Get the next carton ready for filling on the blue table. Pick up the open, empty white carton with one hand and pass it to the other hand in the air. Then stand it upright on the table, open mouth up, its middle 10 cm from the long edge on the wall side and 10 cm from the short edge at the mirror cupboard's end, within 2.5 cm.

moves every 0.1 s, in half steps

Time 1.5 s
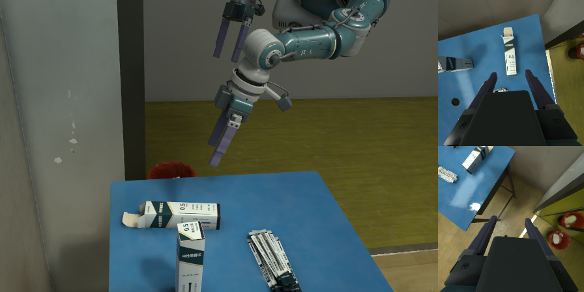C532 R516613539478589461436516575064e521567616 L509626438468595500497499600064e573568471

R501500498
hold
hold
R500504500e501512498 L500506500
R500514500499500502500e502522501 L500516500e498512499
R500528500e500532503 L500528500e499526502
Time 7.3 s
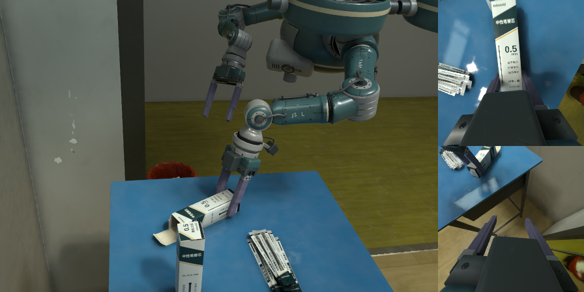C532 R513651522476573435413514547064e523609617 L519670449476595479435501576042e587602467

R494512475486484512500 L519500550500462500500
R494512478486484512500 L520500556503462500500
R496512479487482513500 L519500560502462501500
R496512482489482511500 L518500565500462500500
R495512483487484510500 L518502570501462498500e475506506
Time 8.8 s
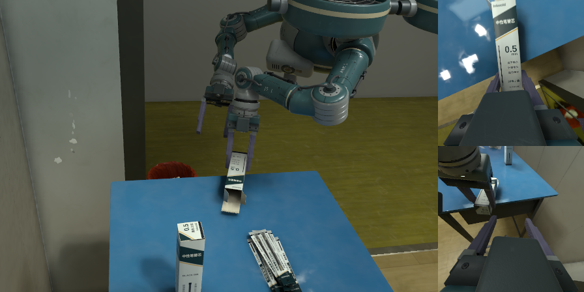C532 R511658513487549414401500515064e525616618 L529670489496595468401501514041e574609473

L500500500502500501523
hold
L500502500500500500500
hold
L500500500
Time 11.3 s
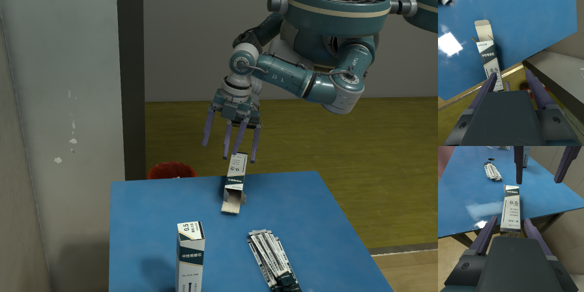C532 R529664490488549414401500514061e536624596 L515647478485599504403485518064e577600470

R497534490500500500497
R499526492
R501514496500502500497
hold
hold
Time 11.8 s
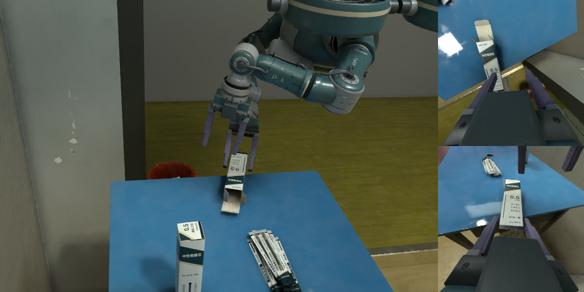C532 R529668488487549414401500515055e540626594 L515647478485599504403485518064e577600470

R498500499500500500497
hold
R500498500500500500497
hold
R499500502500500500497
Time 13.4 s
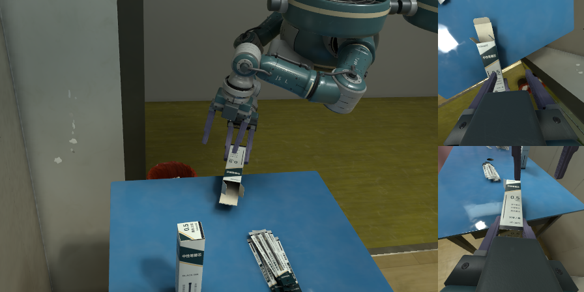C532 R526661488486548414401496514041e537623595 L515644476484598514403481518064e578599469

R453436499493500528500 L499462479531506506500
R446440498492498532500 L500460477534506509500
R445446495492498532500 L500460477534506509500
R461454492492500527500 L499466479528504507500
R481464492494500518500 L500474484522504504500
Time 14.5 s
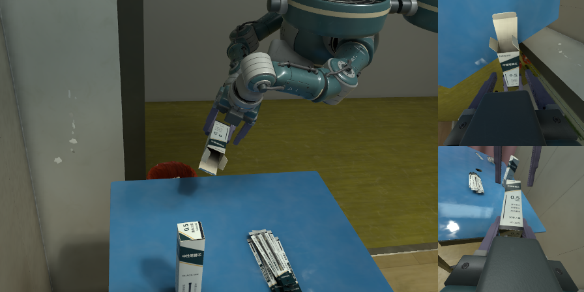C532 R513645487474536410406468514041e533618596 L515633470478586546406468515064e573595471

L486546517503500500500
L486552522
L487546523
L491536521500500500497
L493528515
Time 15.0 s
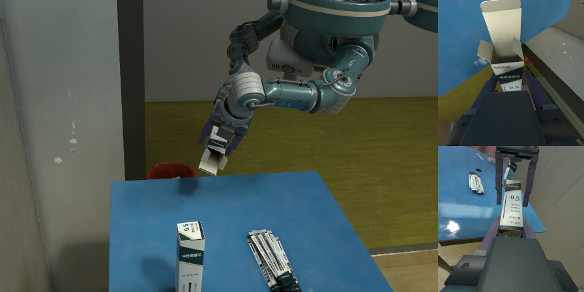C532 R513645487474536410406468514041e533618596 L511645475479586547406469515058e573601472

L497516508500500500497
hold
hold
L500500500500500500497
hold
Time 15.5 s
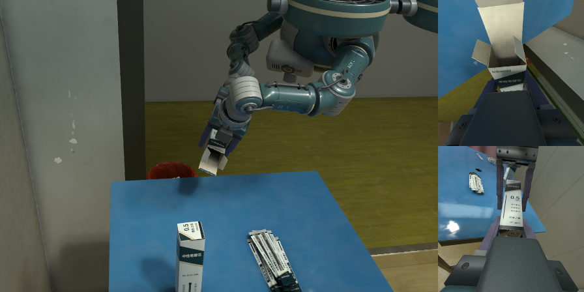C532 R513645487474536410406468514041e533618596 L511647476479586547406469515052e574602472

L500500500500500500497
hold
L500500500500500500497
hold
L500500500500500500497
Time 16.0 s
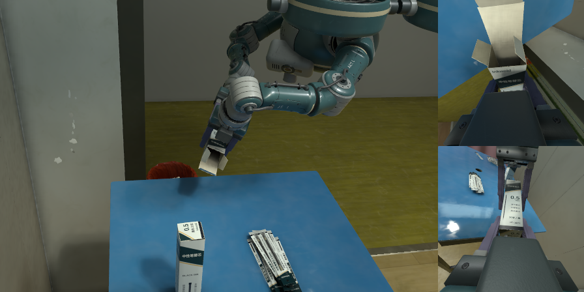C532 R513645487474536410406468514041e533618596 L511647476479586547406469515046e574602472

hold
L500500500500500500497
hold
L500500500500500500497
hold
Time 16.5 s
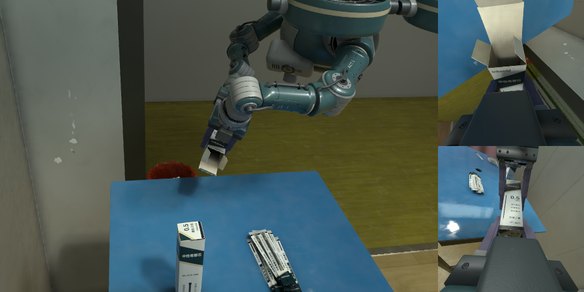C532 R513645487474536410406468514041e533618596 L511647476479586547406469515041e574602472

hold
hold
R500500500500500500519
hold
hold
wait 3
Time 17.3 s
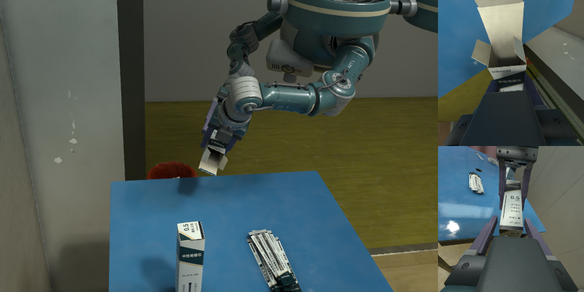C532 R513645487474536410406468514060e533618596 L511647476479586547406469515041e574602472

R504494514500500500520
R510486539
R514480554e475504554 L486500489492502501500
R513480551e478500551 L461502472478504506500e466482514
R511482541e485500542 L448502462468504508500
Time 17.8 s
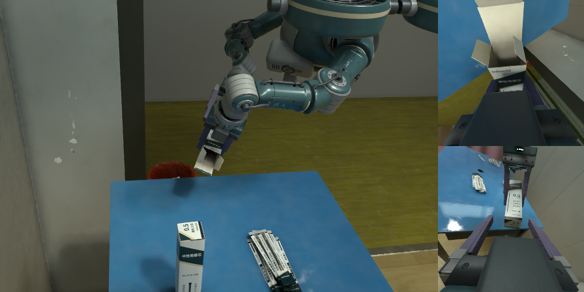C532 R516641496474536410406468515080e529619605 L507647473478589541407468518042e570601473

R512484537e489500537 L448500459464504510500
R511488534e492500532 L454500464464504510500
R508488532e494498531 L460498466464506510500
R507490523 L462496468464506510500
R503496512 L465496470464504510500
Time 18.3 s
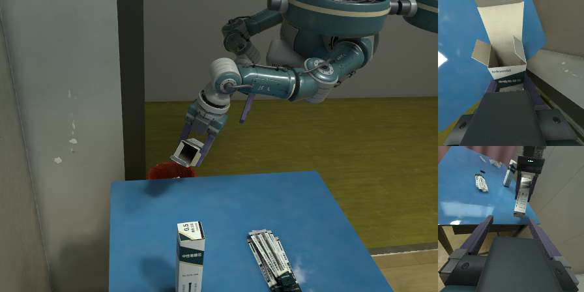C532 R519637505474536410406468515080e527619614 L495647464471595511411469534042e564597477

R502498504 L465496473464504510500
L468496472464506510500
L471496475465506508500
L473496476465504508500
L472494478465504508500
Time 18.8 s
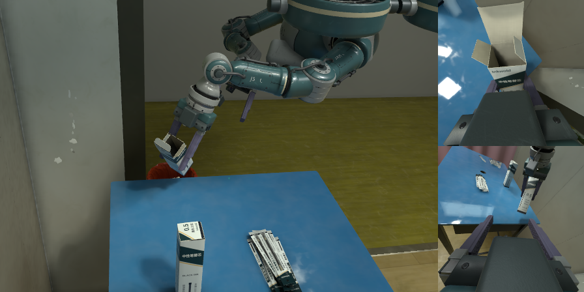C532 R519637506474536410406468515080e527619615 L487646457463591481415475547042e563598477

L474494477464506510500
L476496479464506510500
L478496480465506508500
L478496483465506508500
L479496481464504510500
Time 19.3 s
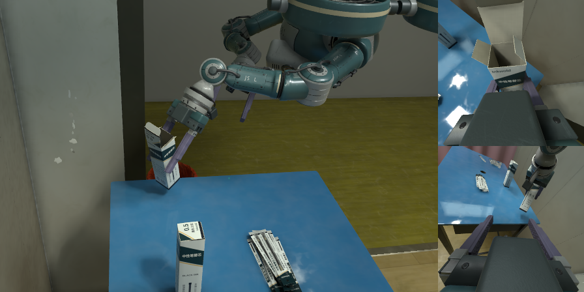C532 R519637506474536410406468515080e527619614 L480644451454577455420486558042e563600478

L481498482464504510500
L483500486465506508500
L484504488468506508500
L487510490474504507500
L491518495482502506500
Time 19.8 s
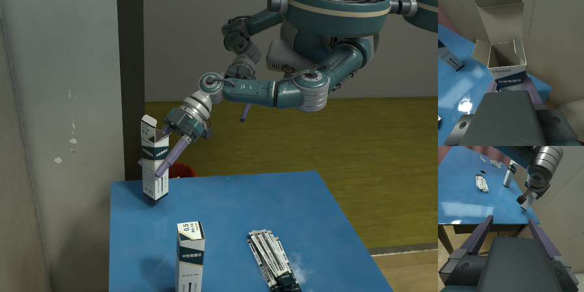C532 R519637506474536410406468515080e527619614 L475645447446556437424498564042e563605479

L497528498
L501530498
L501524498
L500516500
hold
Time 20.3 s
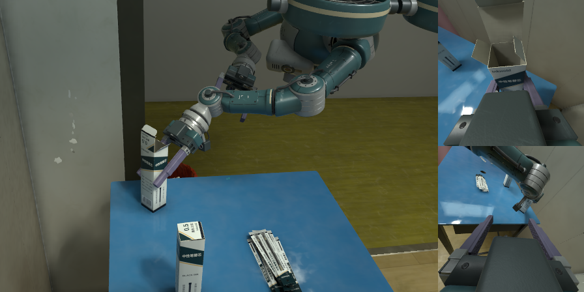C532 R519637506474536410406468515080e527619614 L475651447445553435424499565042e562609481

hold
hold
L502504501500500500519
hold
hold
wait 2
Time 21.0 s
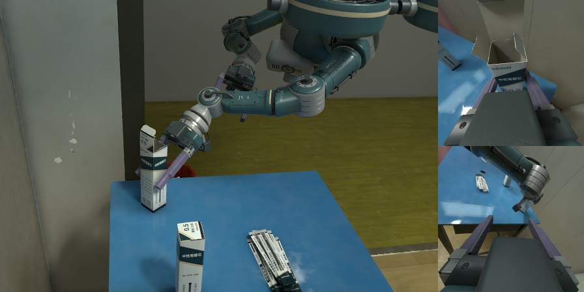C532 R519637506474536410406468515080e527619614 L475652447445553436424500565059e562609481

hold
hold
hold
L507492508500500500520
L518478522e514484483
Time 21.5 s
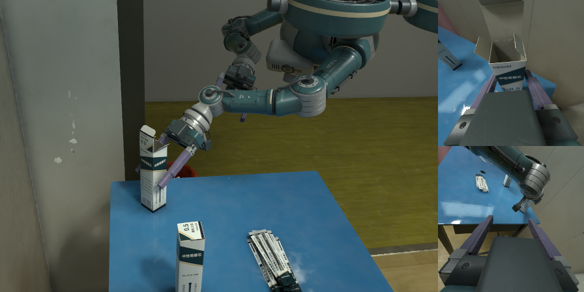C532 R519637506474536410406468514080e527619614 L476650448445553436424499565061e563609480

L532464538
L543454549
L550446557
L551444561
L548446558
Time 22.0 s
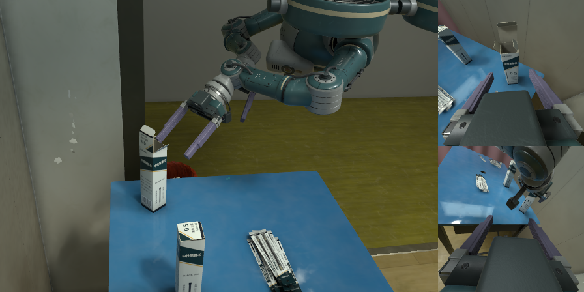C532 R519637506474536410406468514080e527619614 L488637463444553436424499565080e570603474

L542452551
L530468533
L513484515
hold
hold
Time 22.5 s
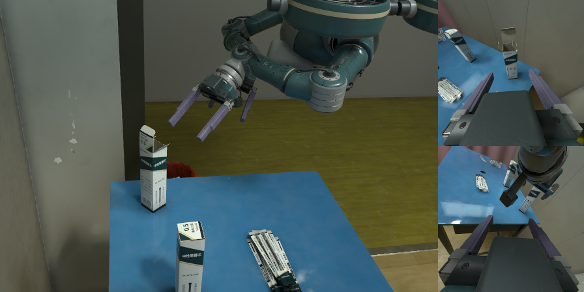C532 R519637506474536410406468515080e527619614 L494631469445553436424499565080e570601473

hold
hold
hold
hold
hold
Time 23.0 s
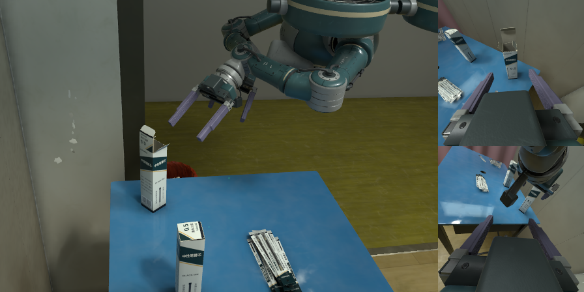C532 R519637506474536410406468515080e527619614 L494631469445553435424499565080e570601473

hold
hold
hold
hold
hold
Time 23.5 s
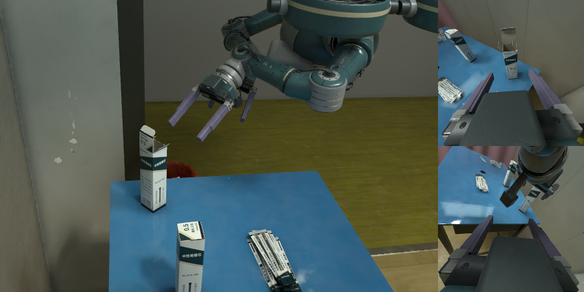C532 R519637506474536410406468515080e527619614 L494631469445553435424499565080e570601473

done
